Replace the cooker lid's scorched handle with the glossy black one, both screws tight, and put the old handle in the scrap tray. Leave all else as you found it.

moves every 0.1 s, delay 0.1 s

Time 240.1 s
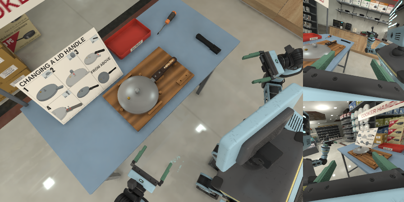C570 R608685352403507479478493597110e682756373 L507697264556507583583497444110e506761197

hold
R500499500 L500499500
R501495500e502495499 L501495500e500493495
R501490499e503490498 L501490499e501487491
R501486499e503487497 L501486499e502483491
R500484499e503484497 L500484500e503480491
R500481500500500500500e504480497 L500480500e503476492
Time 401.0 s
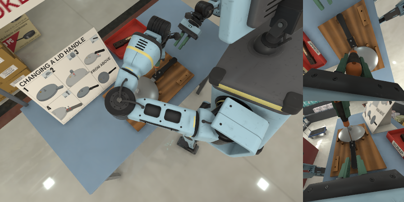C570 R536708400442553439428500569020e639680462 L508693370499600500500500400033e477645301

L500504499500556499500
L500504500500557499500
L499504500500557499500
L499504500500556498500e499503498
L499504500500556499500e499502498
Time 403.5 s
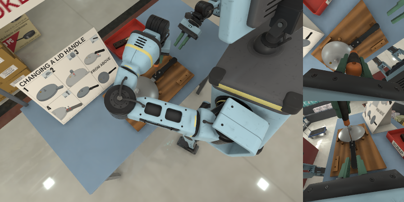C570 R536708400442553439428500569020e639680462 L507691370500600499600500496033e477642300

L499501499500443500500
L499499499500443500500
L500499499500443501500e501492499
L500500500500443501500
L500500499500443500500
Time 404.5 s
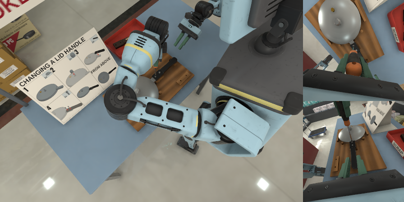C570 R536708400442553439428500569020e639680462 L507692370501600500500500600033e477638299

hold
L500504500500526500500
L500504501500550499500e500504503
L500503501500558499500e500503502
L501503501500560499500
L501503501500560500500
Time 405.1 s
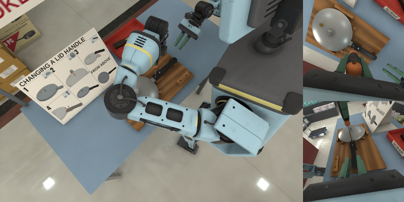C570 R536708400442553439428501569020e639680462 L507693370501600499556500583033e477639299

L501503501500559499500
L501503500500559499500
L501503500500559499500
L501503500500559499500e499504500
L501503500500559499500
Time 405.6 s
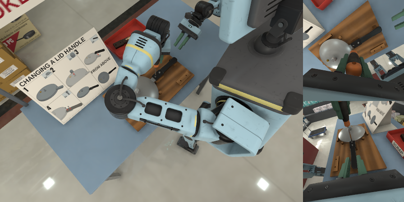C570 R536708400442553439428500569020e639680462 L507693370499600499599500486033e477642301

L501503500500559499500
L501503500500560499500
L501503499500560499500e500504498
L501503499500559499500
L500503499500558498500
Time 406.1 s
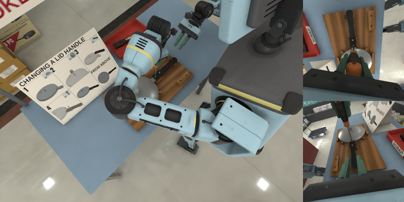C570 R536708400442553439428500569020e639680462 L508693370499600499531500405033e477644301

L500503500500557498500
L500503500500556499500
L500503499500556499500e499503498
L500503499500556499500
L500503500500557499500
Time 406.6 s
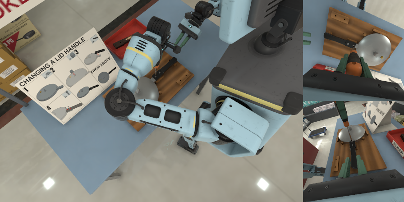C570 R536708400442553439428500569020e639680462 L508693369499600500431499428033e477646300

L499503500500557499500
L499503500500556498500
L500501500500538499500
L501497500500510500500
L501496500500481500500e500494500
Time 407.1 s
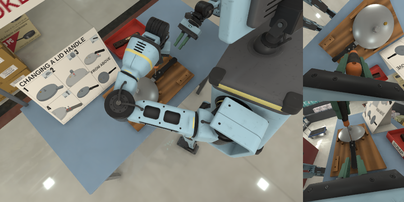C570 R536708400442553439428500569020e639680462 L507693369500600501401500515033e477648299

L501497500500457499500e500493499
L500499500500446500500
L500499501500444500500
L501500501500444500500
L501500501500443501500
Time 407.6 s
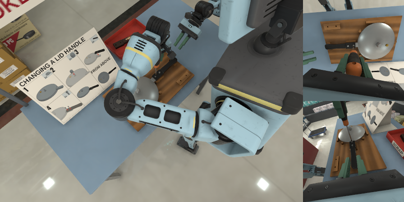C570 R536708400442553439428500569020e639680462 L508692369500600500418500443033e477645300

L500500501500443501500e501494501
L500500501500443500500
L500500501500442500500
L500500501500443501500
L499500501500443501500e500494500
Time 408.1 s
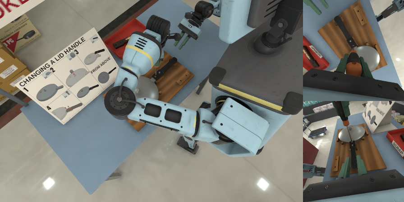C570 R536708400442553439428500569020e639680462 L508692370500600500513500401033e477643300

L499500500501443501500
L499500500501443500500
L499499500500443500500
L499500500500443500500e501493500
L500500500500444501500
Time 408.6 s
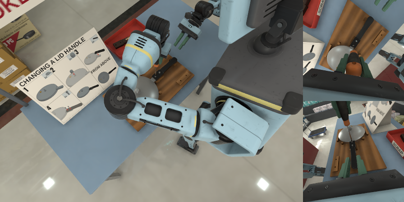C570 R536708400442553439428500569020e639680462 L507692370500600500594500466033e477641300

L499500500500443501500
L499500500500443500500
L499500499500443500500
L499500499500443500500e501492498
L500499499500443501500
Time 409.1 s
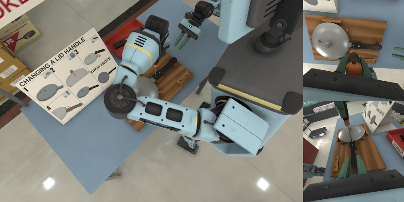C570 R536708400442553439428500569020e639680462 L507692370501600500573500568033e477639299

L500499499500443501500
L500503499500458500500
L500506500500482500500
L500506500500496500500
hold
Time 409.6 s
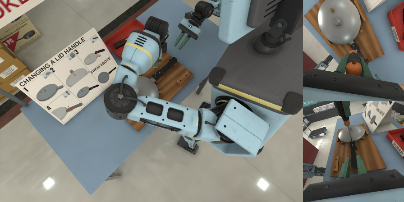C570 R536708400442553439428500569020e639680462 L507693370501600500501500600033e478636299

hold
L500503501500525499500
L500504501500550499500
L501504501500559499500e500506502
L501504501500560499500e500505502
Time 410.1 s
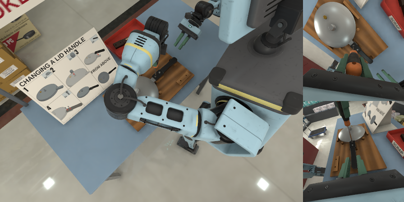C570 R536708400442553439428500569020e639680462 L507693370501600500536500593033e477638299

L501504501500560499500e499506501
L501504501500559499500
L501504500500559499500
L501504500500559499500
L501504500500560499500
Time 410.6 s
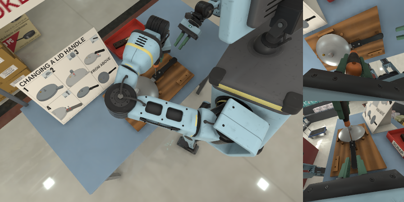C570 R536708400442553439428500569020e639680462 L507693370500600499600500509033e477640300

L501504500500560499500e499505499
L501504500500559499500e499504498
L501504500500559499500e499505498
L501504499500560499500e499506498
L501504499500560498500e499507497
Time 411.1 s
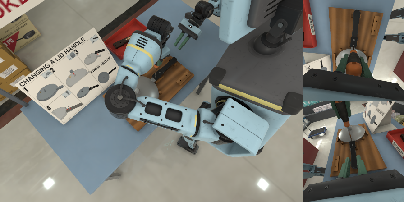C570 R536708400442553439428500569020e639680462 L508693370499600499551500414033e477642301

L500504499500558498500e499507497
L500504499500557498500e499507498
L500504499500557499500e499507498
L500504500500557499500e499506498
L500504500500556498500e499506499
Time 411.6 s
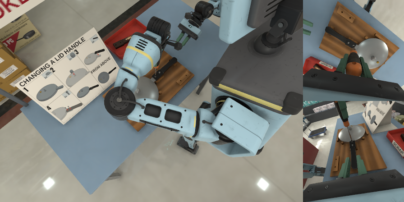C570 R536708400442553439428501569020e639680462 L508693369499600500447500415033e477644300

L500504500500556498500e499506499
L500504500500557499500e499506498
L500504500500557499500e500506498
L500502500500538499500
L500498500500510499500
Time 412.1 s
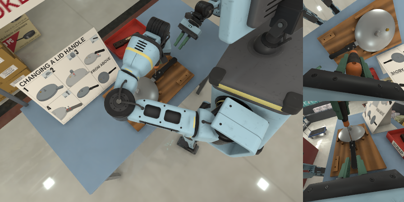C570 R536708400442553439428500569020e639680462 L507693369499600500400499505033e477646299

L501497500500481499500
L501497500500458500500
L501499500500447500500
L501500501500444500500e500494500
L500500501500443500500
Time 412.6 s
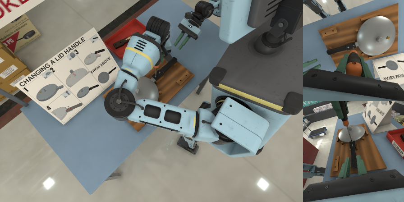C570 R536708400442553439428500569020e639680462 L508692369500600500407500463033e477645299

L500499501500442501500
L500499501500443501500
L500500501500443500500
L500500501500443500500e500494500
L500500501500443501500
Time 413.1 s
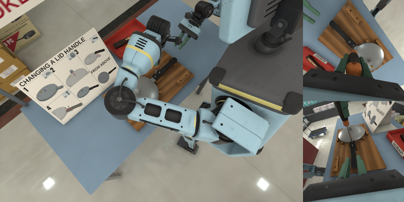C570 R536708400442553439428500569020e639680462 L508692370500600500491500400033e477643300

L500500500500443501500
L500500500500443501500
L499500500500443501500
L499500501501443500500e501493499
L499500501501443500500
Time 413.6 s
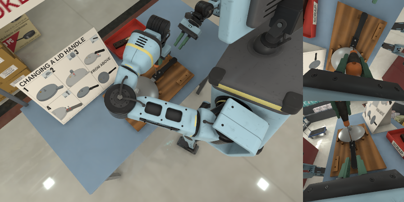C570 R536708400442553439428500569020e639680462 L507692370499600499584500446033e477641300

L499500500500443501500
L499500499500443501500
L499499499500443500500
L499500499500444500500e501493498
L499500499500443500500
